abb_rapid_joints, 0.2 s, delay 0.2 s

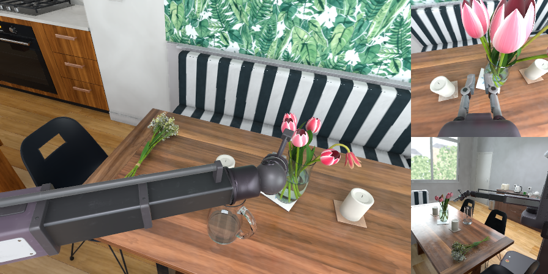R joints -19 151 151 57 -53 111, 861 409 1038, 36 82 -44, 92 -40 1, 16. Torso joints 623. Camera 641 -122 1540, -1 77 -64, 100 5 6
MoveAbsJ [-18.5,150.8,150.8,56.8,-52.9,110.8], vmax, fine, tool0;
g_MoveTo 16.0;
Set_torso [623.5];

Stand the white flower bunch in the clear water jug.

MoveAbsJ [-25.2,140.2,140.3,45.1,-59.5,121.2], vmax, fine, tool0;
g_MoveTo 56.0;
Set_torso [625.1];
